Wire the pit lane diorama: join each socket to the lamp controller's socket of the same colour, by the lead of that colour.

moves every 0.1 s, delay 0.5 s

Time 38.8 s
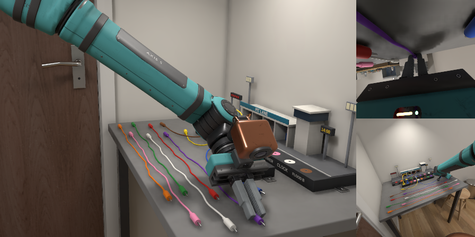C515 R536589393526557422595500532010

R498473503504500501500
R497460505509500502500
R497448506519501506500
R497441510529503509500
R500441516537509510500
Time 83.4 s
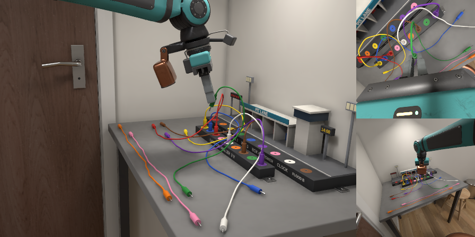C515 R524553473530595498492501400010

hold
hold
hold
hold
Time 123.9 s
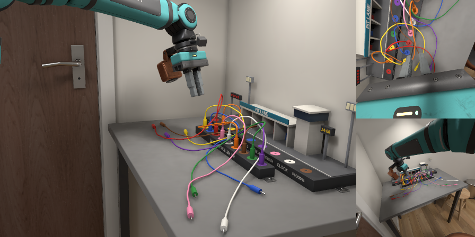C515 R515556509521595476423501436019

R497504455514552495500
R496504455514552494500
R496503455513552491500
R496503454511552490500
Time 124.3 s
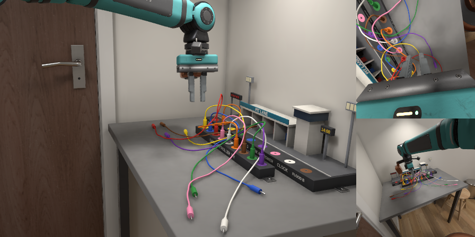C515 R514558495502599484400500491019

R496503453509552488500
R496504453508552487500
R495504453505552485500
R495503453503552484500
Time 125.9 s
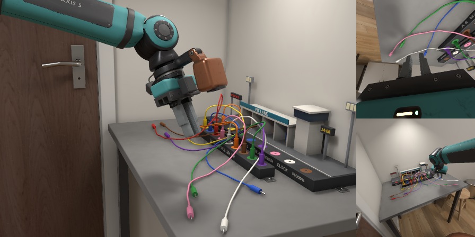C515 R509564434537587468566500575019

R498525457498514500500
R499519469
R500511483
hold
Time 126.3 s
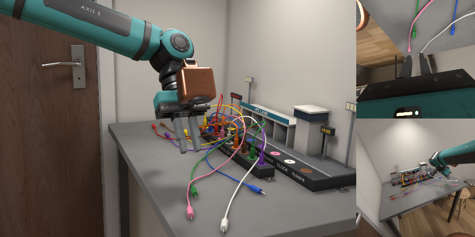C515 R507569417516582445596499527019

R499501497
hold
hold
hold
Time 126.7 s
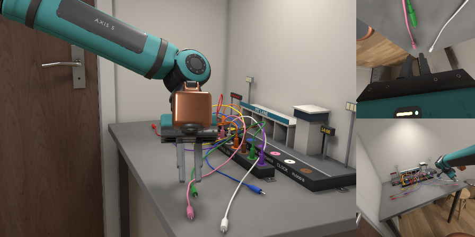C515 R506578402503580440600499504019

hold
hold
R499499501
hold
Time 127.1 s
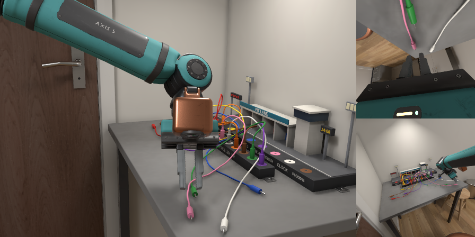C515 R506579400503580440600500504019

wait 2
R499502499496500500500
R499507497490500500500
R499516495482501500500
R499523493476501499500
R499524495477501499500
R499521497483500499500
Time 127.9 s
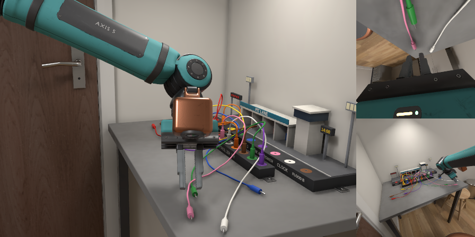C515 R506579400503580440600500504019

R499512499
R499506499496500500481
hold
hold
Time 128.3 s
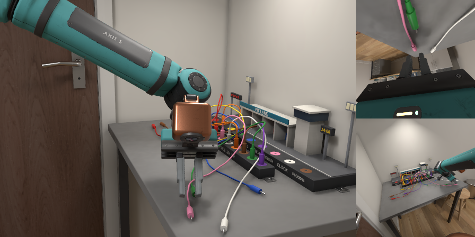C515 R506584399502569428600500503019

hold
hold
hold
R499498500
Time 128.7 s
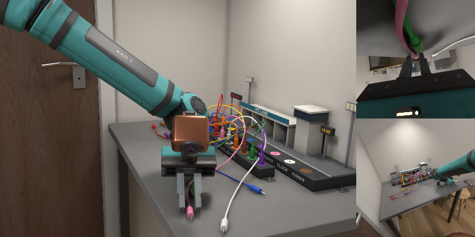C515 R506589398503558418600500503018

R499493501
R499485501
R499470503502500500500
R499456505505501500500
R499442507512505500500
R500434509519510499500
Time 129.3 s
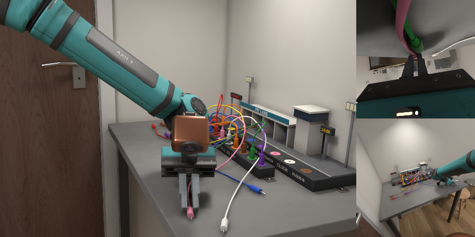C515 R506589398502557418600500503010

R504430513525515498500
R510433520530520497500
R521444531532522495500
R532457542533524493500
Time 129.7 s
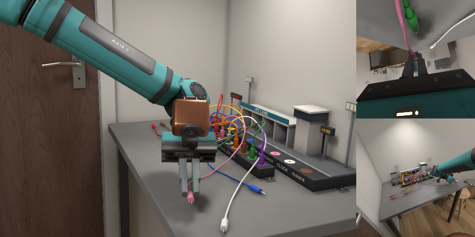C515 R506580399502560420600501503010

R541475550533524490500
R546488554533525488500
R549499556532525485500
R551504556532525483500
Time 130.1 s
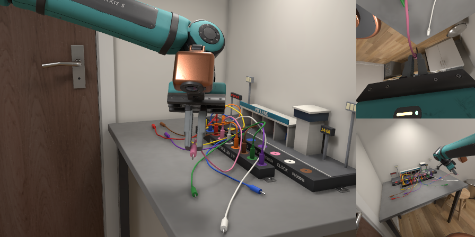C515 R508558404491580441599500485010

R551506557530525481500
R551506557529525479500
R552506558526524478500
R552506557523522478500
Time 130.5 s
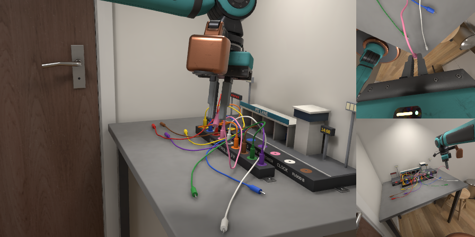C515 R521550420490597476591499459010

R548506554517517483500
R543505548511512488500
R533504537506507493500
R522503526
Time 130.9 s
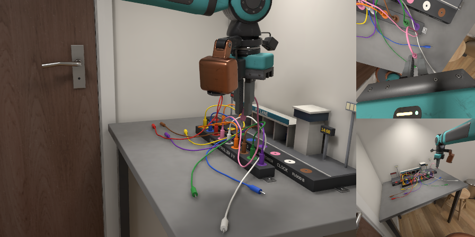C515 R538552438509599510576500435010

R512502514
hold
hold
hold
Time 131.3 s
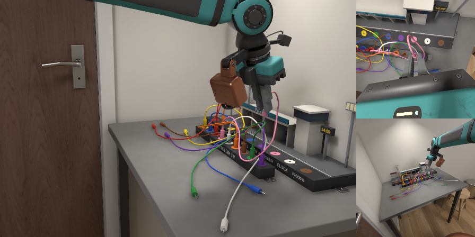C515 R553553455529593524562500422010

hold
R500501501501500498500
R503503503503500496500
R507507506506500493500
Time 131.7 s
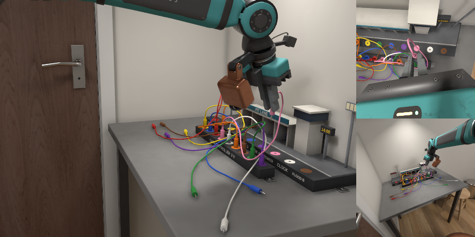C515 R558554460532592524561500421010

R510513509508500490500
R511526510508500489500
R510539509507500489500
R507548505505501493500
R503551502
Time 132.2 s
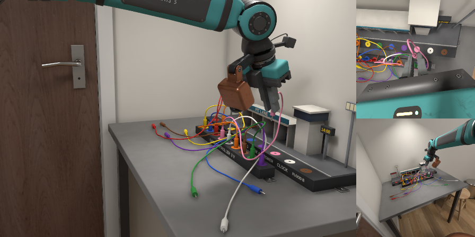C515 R559555461534590526561500421010

R500544500
R499534500
R499524500
R499518500
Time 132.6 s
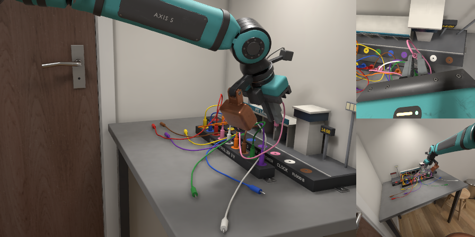C515 R562564464544583534561500421010

R499516500
R499515500
R499512500
R499511500
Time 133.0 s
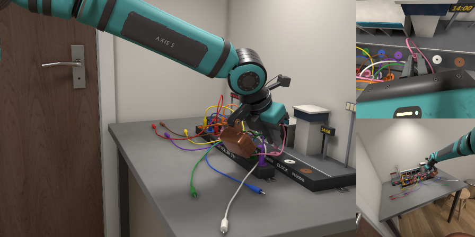C515 R563578464545582535560500420010

R499506500
R499501500
R499500500
hold
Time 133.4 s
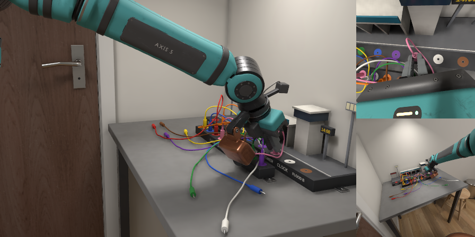C515 R563581464547581535560500420010

hold
hold
R499498500500500500500
hold
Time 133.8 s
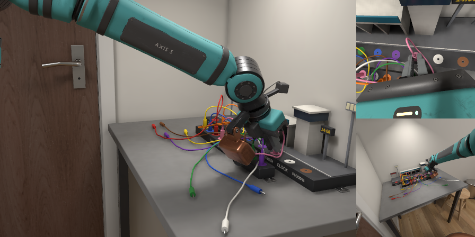C515 R563581464546581535560500420010

hold
hold
R499498500500500500510
R499498500500500500509
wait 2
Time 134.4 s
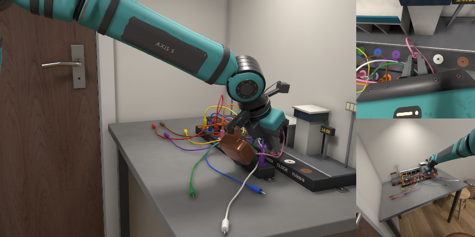C515 R563581464546582535561500420010

hold
hold
R498497499
R495493497
R491485493
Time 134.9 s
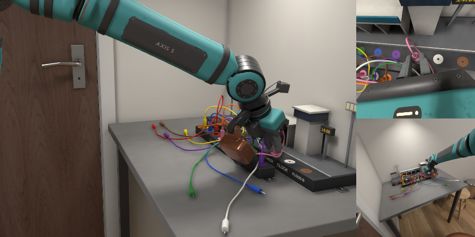C515 R563581464546582535561500420019

R484471488
R476458482499499501500
R468447477499498502500
R461444474495494505500
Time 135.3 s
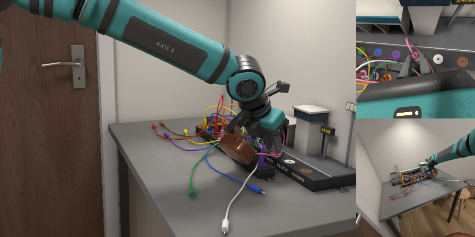C515 R563581464546582535561500420019

R454450471489486512500
R447463469481478518500
R443480469475472523500
R440494471470469524500
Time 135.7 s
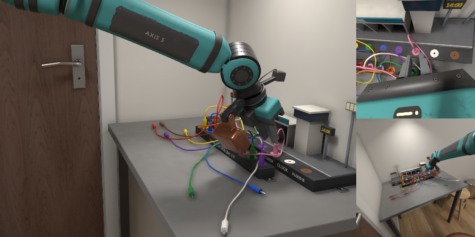C515 R558572460545582535561500421019

R439504472466468523500
R440510471463467520500
R442515470461467516500
R447522467460468513500
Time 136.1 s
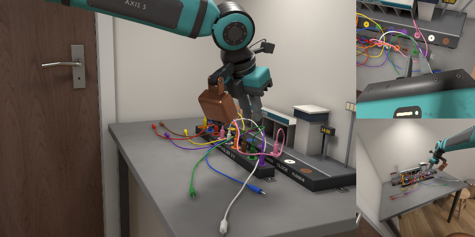C515 R543557450529591529573499432019

R456530465459468509500
R466538464461471506500
R477543464467478503500
R486542468475485501500
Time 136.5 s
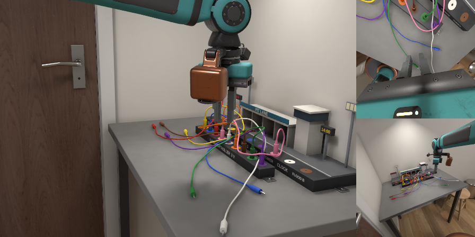C515 R524558441500600498593499462019

R494534476485492501500
R497523484
R499512492497499500500
hold
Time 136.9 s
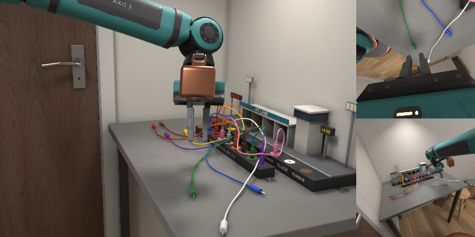C515 R510568430499589455600499496019

hold
hold
R499502498496500500500
R500506496491500499500
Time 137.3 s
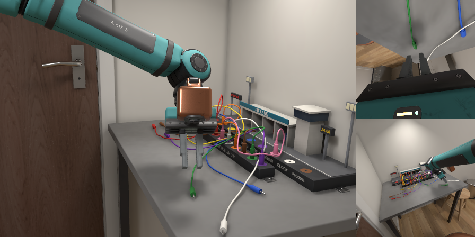C515 R508579422503580440600500506019

R500515494482501499500
R501522492476502498500
R500524494477501499500
R500520496483501499500
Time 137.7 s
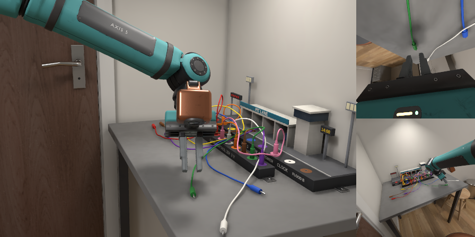C515 R508580422504580440600500506019

R499512498
R499505499496500500480
hold
hold
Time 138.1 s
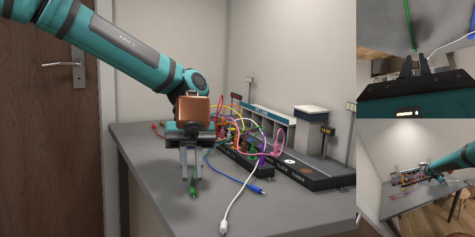C515 R508585420504566425600500505019

hold
hold
hold
R499499500
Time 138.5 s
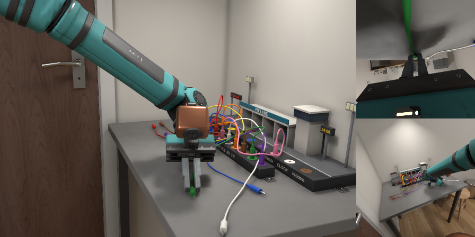C515 R508589419503558418600500504011

R499494500
R499487501
R499473503502500500500
R499459504504500500500
R499445506509501500500
R499436508514502500500
R501431513521506500500
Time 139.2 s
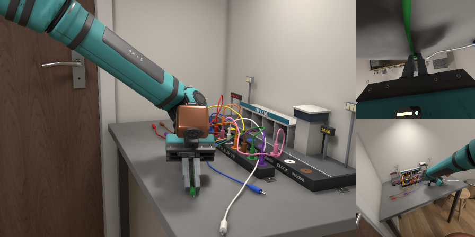C515 R508589419504557418600500505010

R505432520526510499500
R511442532530515498500
R517453545531519497500
R522470556531521496500
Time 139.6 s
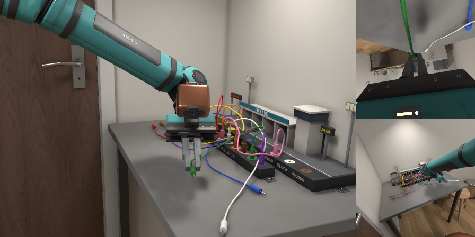C515 R508575421503562422600500504010

R526484563531522494500
R528496566531523492500
R530502567531523490500
R530505568530523488500
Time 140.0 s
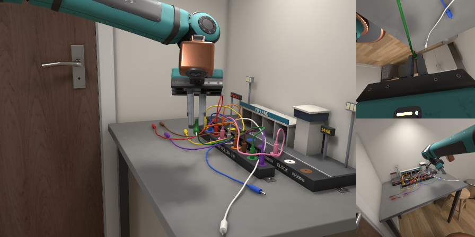C515 R510555428496582443600499492010

R530506568529523486500
R530505569528524484500
R530506569527524482500
R531506569524522482500
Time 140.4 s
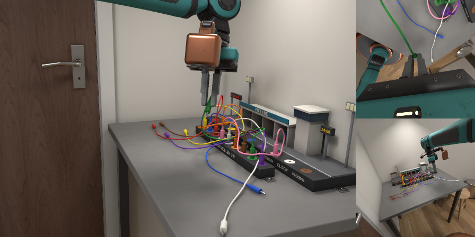C515 R519550449492597476595499468010

R531506569521520483500
R529505563515515487500
R525504556510511491500
R518503542505506494500
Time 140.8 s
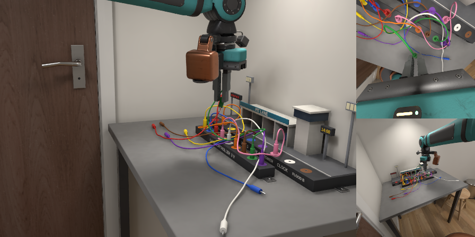C515 R529551471506600508583499444010

R512502529
R506502516
hold
hold
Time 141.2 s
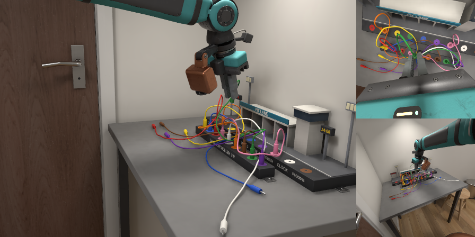C515 R539553492526593525569500428010

hold
hold
hold
hold
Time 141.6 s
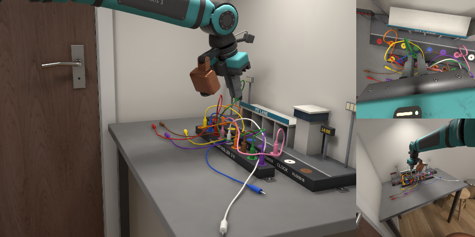C515 R543554502531591527566500425010

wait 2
R501500500502500499500
R502503502503500497500
R504507506506500494500
R506513510508500491500
R507525512509500490500
R506538511509500490500
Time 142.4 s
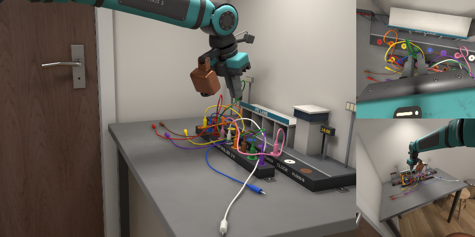C515 R543554502531591527566500425010

R504546508
R501547503
R500538500
R500527499
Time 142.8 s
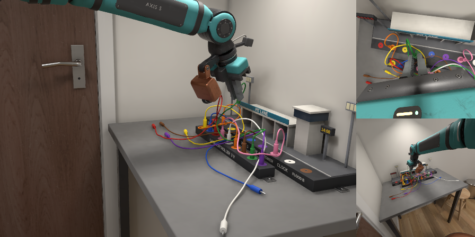C515 R545557504537587533566500425010

R505515498
R510506498
R515501497
R516499497
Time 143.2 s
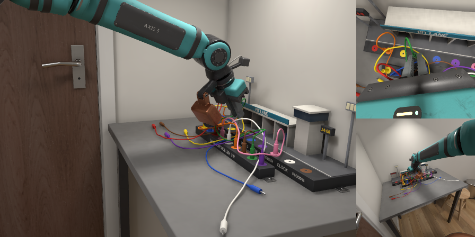C515 R546572507543582538566500425010

R507498497
R496499499
R489498499
R488498500
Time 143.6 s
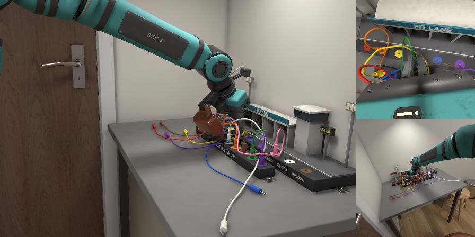C515 R548577507543582538566500425010

R492501500
R496504500
R498508499
R499512499
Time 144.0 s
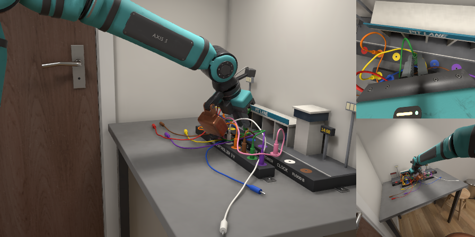C515 R550577506543582538566500425010

R499516499
R500518499
R500516499
R500513499
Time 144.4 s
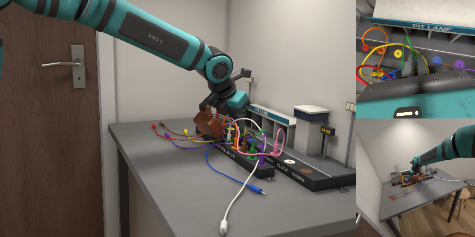C515 R548578506543582538566500425010

R499505499
R499500499
R499499499
hold
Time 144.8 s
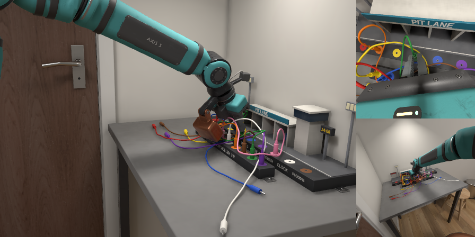C515 R548581506544581539566500425010

hold
hold
R499499499500500500510
R499499499500500500509
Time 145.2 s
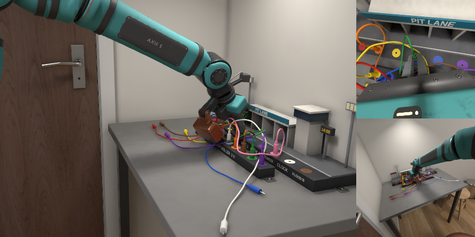C515 R548581506544581539566500425010

hold
hold
hold
hold
